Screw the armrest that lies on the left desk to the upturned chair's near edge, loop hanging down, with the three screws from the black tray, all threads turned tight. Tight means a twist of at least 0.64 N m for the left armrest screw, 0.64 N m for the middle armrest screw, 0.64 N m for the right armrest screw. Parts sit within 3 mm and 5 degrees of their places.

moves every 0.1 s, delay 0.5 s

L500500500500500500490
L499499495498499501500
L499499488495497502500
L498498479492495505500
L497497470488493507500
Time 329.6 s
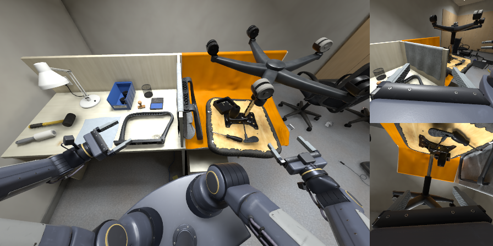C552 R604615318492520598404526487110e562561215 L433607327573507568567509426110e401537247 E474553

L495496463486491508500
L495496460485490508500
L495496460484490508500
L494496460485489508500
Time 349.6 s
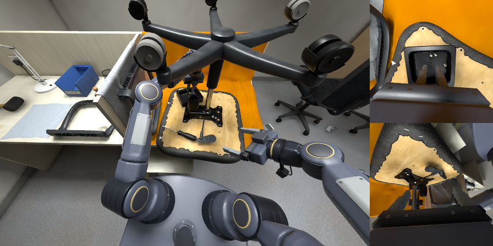C554 R545604311446562558427500432110e567540204 L506626408488599510597509522020e463577342 E509554

L497506501500500500496
L495514502e493509504
L495519502
L497517501
L499509500
hold
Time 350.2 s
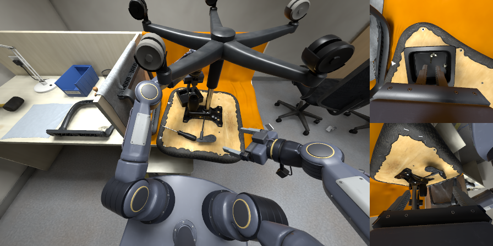C554 R545604311446562558427500432110e567540205 L506627408488599510597509522020e462577343 E509554

hold
L499499500
hold
hold
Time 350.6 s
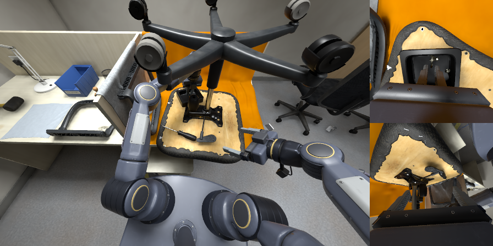C554 R545604311446562558427500432110e567540204 L505634409488599510597509522016e460580344 E509554

hold
L499500498
L499503498
L498504499
L498504500
L499503500
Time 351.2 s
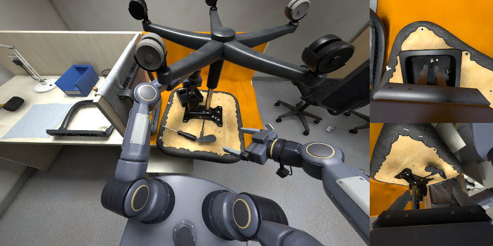C554 R545604311446562558427500432110e567540205 L504634409488599510597509522016e460580344 E509554

L500503499
L499503499
L499503499
L499503500
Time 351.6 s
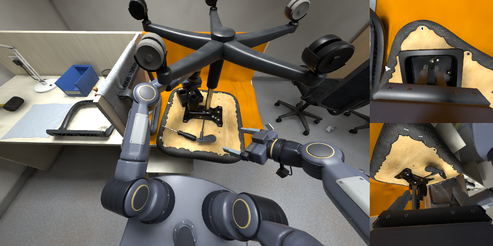C554 R545604311446562558427500432110e567540205 L504635409488599510597509523016e459581344 E509554

L499503500
L499502500
L499499499
hold
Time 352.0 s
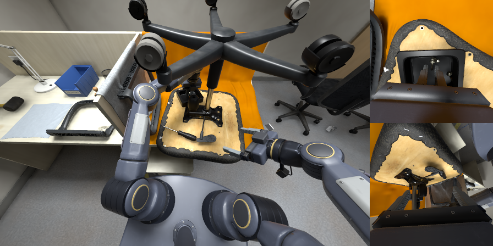C554 R545604311446562558427500432110e567540205 L504637409488599510597509522016e459581345 E509554

hold
hold
hold
hold
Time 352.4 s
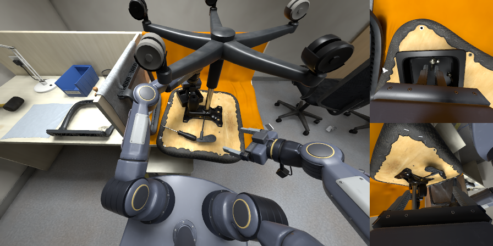C554 R545604311446562558427500432110e567540205 L504638409489599510597509522017e459581345 E509554

hold
L499499499501501500484
hold
L499499499500500500500
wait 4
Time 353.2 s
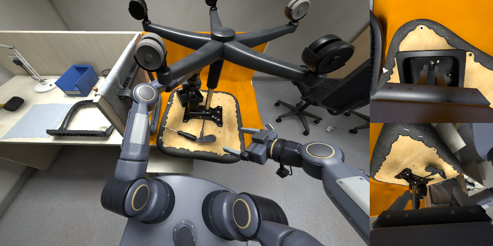C554 R545604311446562558427500432110e567540205 L504637409488599511597509522016e458581345 E509554

hold
hold
R495500502504495496460 L501490499
R491500504508489492460 L502480497
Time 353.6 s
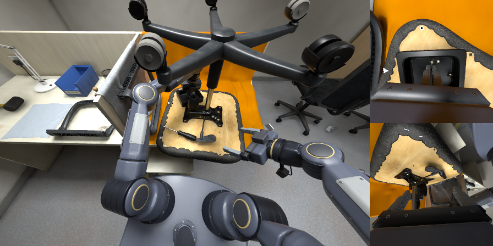C554 R545604311446562558427500432110e567540205 L504637409488599510597509522004e458581345 E509554

R486501507513482487460 L503473496
R482502510518477484500 L503472495500498500500
R478502512521473482500 L500475492499493500500
R478502512522473482460 L497481487499486499500
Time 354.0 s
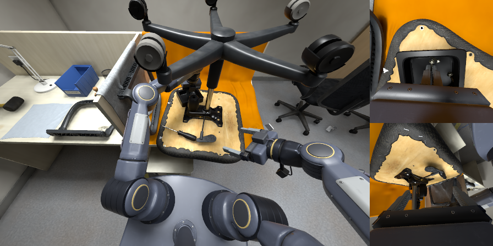C554 R544604312446562557429503430110e568540205 L504636409488599510597509522004e459580344 E509554

R478502512523473482460 L492489481498475499500
R477502512524472482460 L488494475497465499500
R477501512524472483461 L486498472497460500500e478492496
R478501512525473483500 L486498471498459501500
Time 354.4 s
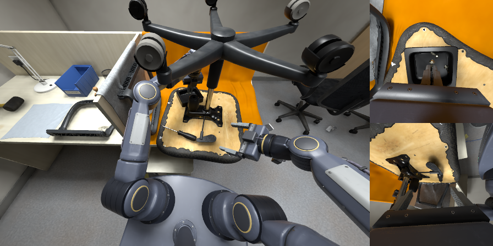C554 R536605316442561554460536416085e577538213 L505625407488599509596509526004e461576342 E509554

R478502512526473484500 L486498471498460502500
R478502511526473484500 L486497470497459503500
R478502512526473484500 L486497471497459504500
R479501512527474485500 L486498472498460505500
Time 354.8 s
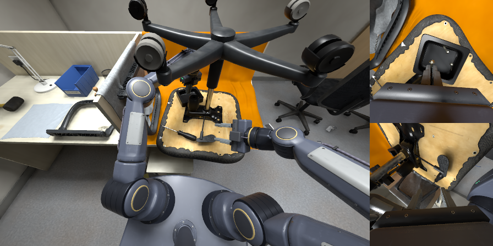C554 R527606322436559549508569428033e583535226 L501622397487599500573509567004e455571340 E509554

R479501511527474486500 L487498471498460507500e485490492
R481502510525477488500 L487497471498460507500
R485501508519482491500 L489497473499461507500
R490500505514488493500 L490497473500460507500
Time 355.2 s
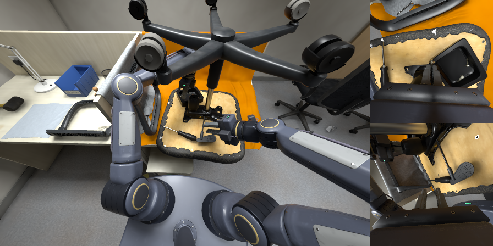C554 R518607328431557544548582469023e581532240 L495621385486598489521514597004e447565337 E509554

R496499502507494497500 L493498475501462505500
R499500499502498499500 L495498476503462504500
L497498477504462503500e484483480
R500499499 L499497479504463500500
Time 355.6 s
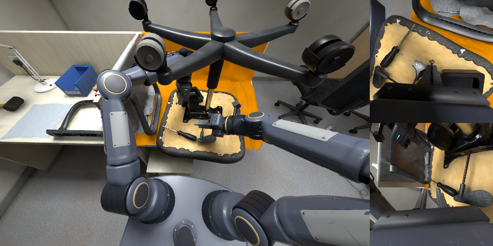C554 R510608333427555540565574517023e576529251 L490620373486597478461515591004e440559332 E509554

L502497480504463497500
L504498481505464496500
L507498482505464494500
L508497483505464491500
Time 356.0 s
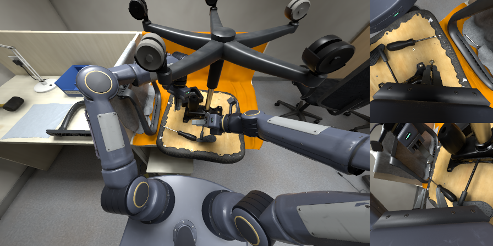C554 R508608333426555539566570525023e575529252 L487620362493597476417508555004e434551324 E509554

L509497484505464488500
L510497485503465486500
L510496485501465484500
L510495485500466483500
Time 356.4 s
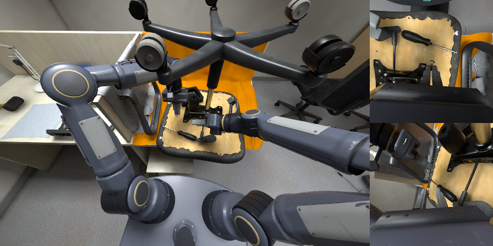C554 R508608333426555539566570525023e575529252 L489619354511598484401511504004e427543312 E509554

L510495485498467482500
L510495485496468481500
L509495486495471481500
L508496487494474481500
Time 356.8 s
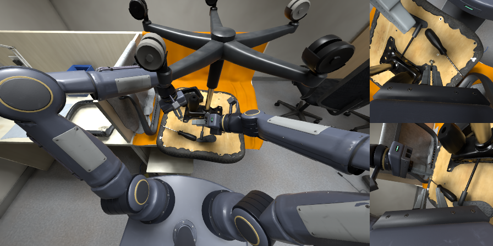C554 R508608334426555539566570525023e575529252 L493618348535594501417531454004e422535294 E509554

L506496489495480484500
L504497492497487489500
L503498496498494494500
hold
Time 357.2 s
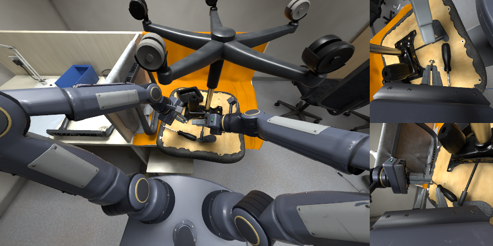C554 R508608334426555539566570525023e575529253 L497616342555582518459545421004e421531278 E509554

hold
hold
hold
hold
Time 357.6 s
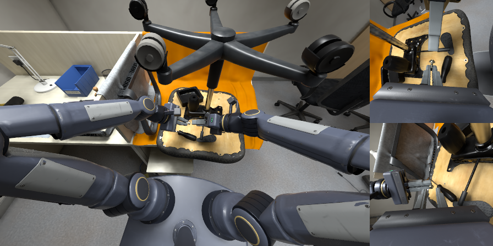C554 R508608334427555539566570525023e575529253 L499615339564572527486545412004e422530271 E509554

hold
hold
hold
R500499498
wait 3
R495503501
R491506504
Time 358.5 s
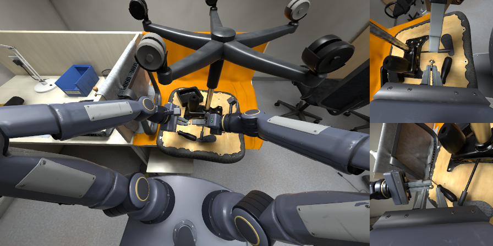C554 R509608334427555540566570525023e575529252 L499615339564572527486545412004e422530271 E509554

R489507505500501499500
R490507504
R491506503
R494505503
R496502501
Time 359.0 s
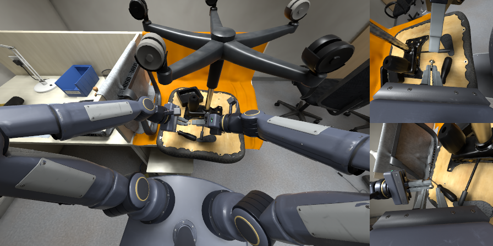C554 R507609334426555539566570525023e574529255 L499615339564572527486545412004e422530271 E509554

hold
R500499499
R500500499501500500477
hold
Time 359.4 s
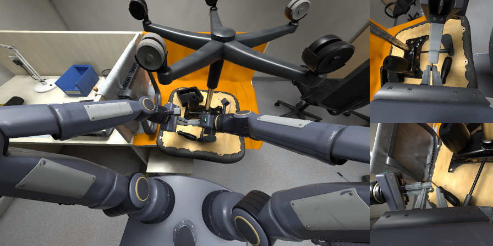C554 R503612336427556540567570525023e571528260 L499615339564572527486545412004e422530271 E509554

R500500499500500500500
hold
hold
hold
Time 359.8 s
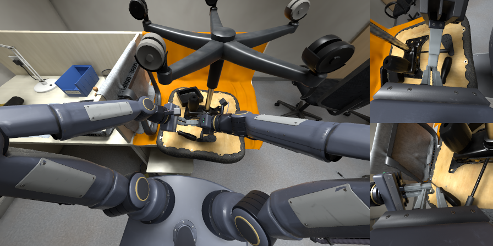C554 R502613337427556540567570525023e571528260 L499615339564572527486545412004e422530271 E509554

R500499499
hold
hold
hold
hold
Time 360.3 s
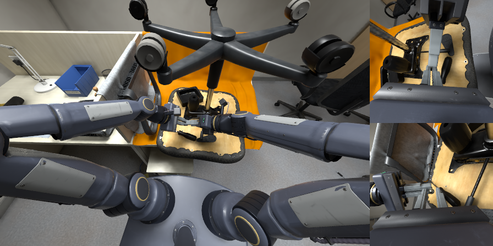C554 R502613337427556540567570525023e571528260 L499615339564572527486545412004e422530271 E509554

hold
L500500499500500500512
hold
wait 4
L496495498
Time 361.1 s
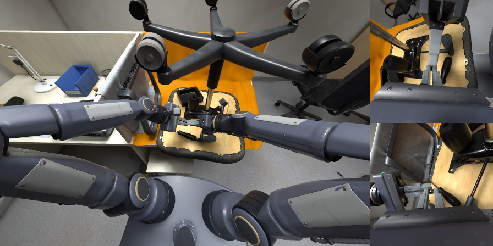C554 R502613337427556540567570525014e571528260 L499615339564572527486545412004e422530271 E509554

L490488495
L480484489499498500540
L469486481498495500540
R502500498502498497500 L461490475496492500540e522502440
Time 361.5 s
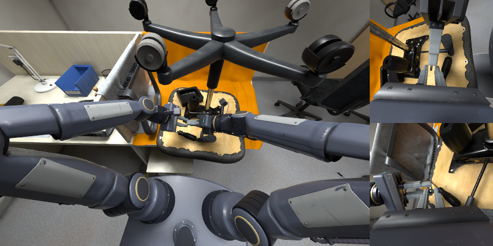C554 R502613337427556540567570525014e571528260 L499615339564572527486545412016e422530271 E509554

R505500496507493493500 L457494472495491500540
R508501493512487487500 L454497470495490500531
R511503490517482481500 L454499469494489499500
R514504489519478477500 L454499469494489499500
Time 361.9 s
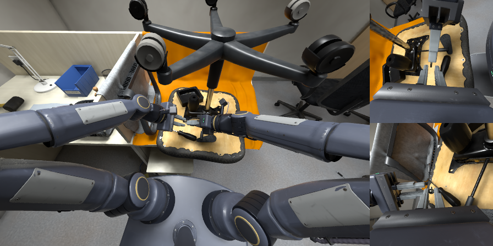C554 R502613336427556540567570525014e571528260 L493611335563572527488544411016e425529256 E509554

R516504489520474475500 L454499469494489499500
R516504489520472475500 L454499469494489499500
R516504489518471477500 L455499470494489500500
R516505488516470477500 L454499470494489500500
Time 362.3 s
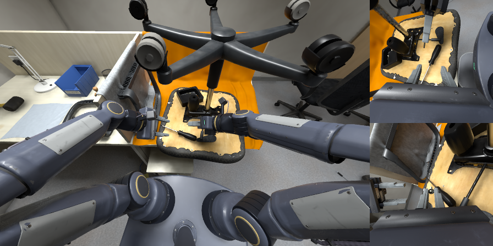C554 R505613335430561538571555543014e573528257 L474608324560574531501538408058e437533232 E509554

R516505488515469478500 L454499470495489499500
R515504489514468479500 L454499470495489499500
R516503489513467479500 L454500471495489499500
R516504488512465480500 L453500470494489499500
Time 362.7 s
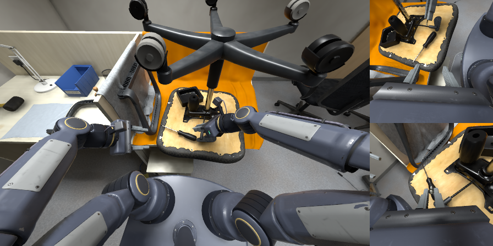C554 R512615330441574532558511580014e575529252 L454607311556575535518531407058e450538221 E509554

R516504488511464481500 L452499469494488499500
R517503488509464481500 L452499470495488498500
R517503488507464482500 L453499470495489498500
R516503488506462483500 L453499470495489498500
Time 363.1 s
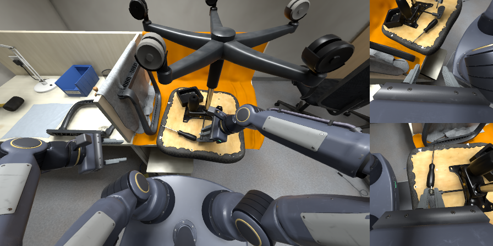C554 R519617325454585525512478597014e577529249 L434607298552576539534524409058e455538221 E509554

R516503488505461484500 L453499469495488498500
R517503488503461485500 L453499470495488498500
R517503488501461485500 L455499471496489499500
R516503489499461486500 L461500476496491499500
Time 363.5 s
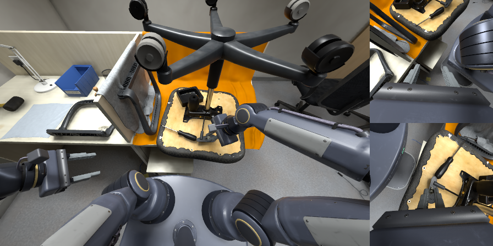C554 R526618320468593517453469583014e578530247 L414606285547577543550517415058e451534228 E509554

R515502489498463488500 L471500482497493499500
R513502491498469491500 L483500490498496500500
R510501493498477494500 L493499495
R506501496498486496500
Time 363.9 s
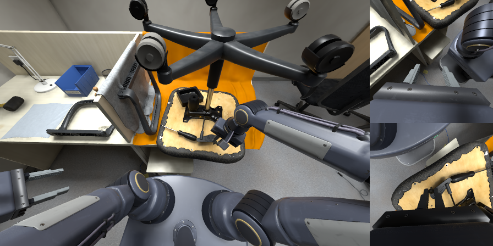C554 R533620314484598509410481540014e578530247 L395605272542578546565510424058e440531236 E509554

R503500498 L500500500
hold
hold
hold
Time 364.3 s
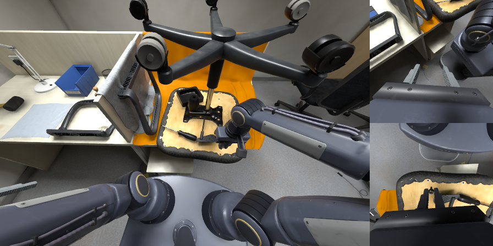C554 R539621310498600502401498490014e577529248 L384605265539579548571507430058e434531239 E509554

hold
hold
R501500501 L501500501
hold
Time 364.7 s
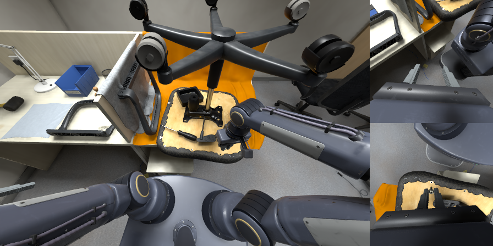C554 R540621309500600500402500482014e577529249 L384605265539579547571507430058e434531240 E509554

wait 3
L499498502
L496495505500502502500e498498506
L494492508500504504500e498496512
L491490512501505505500e497495518
L488488517501506506500e495496523
L487488522501508507500e493496528
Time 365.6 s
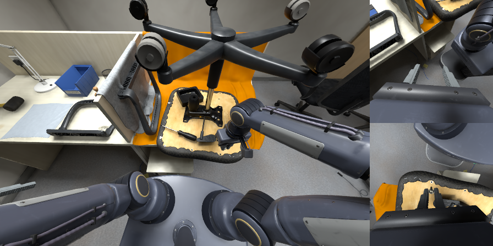C554 R540621310500600500402500482014e577529249 L384605266539579547571507430058e434531240 E509554

R500500500 L485489526502510507500e490496533
L483491531503512507500e486499536
L482494536504514506500e483502538
L481499540505515506500e478505540
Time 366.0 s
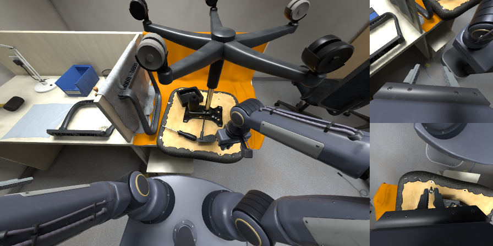C554 R540621310500600500402500482014e577529249 L380602270537581546566511426058e432529247 E509554

L481506543506516505500e475509540
L480513544508517503500e470515538
L481518545510518501500e466520536
L481525543513517500500e462526532
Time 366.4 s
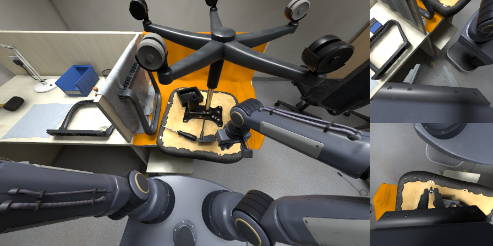C554 R540621310500600500402500482014e577529249 L373597282536583542551520417058e427529263 E509554

L482531541516516499500e460530526
L483535537518515498500e458535519
L483536532521512497500e458538512
L484538528524510496500e457543506
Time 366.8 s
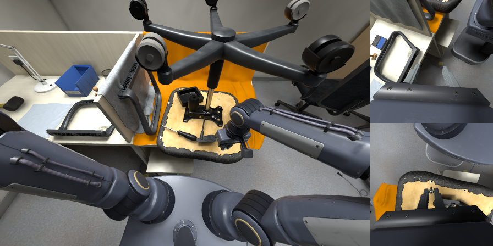C554 R540621309500600500402500482014e577529249 L365601302541581541528531409058e414535280 E509554

L484536521525507497500e460544499
L484534515526504498500e463545493
L483530510527501499500e466545487
L483526504527498499500e471544482
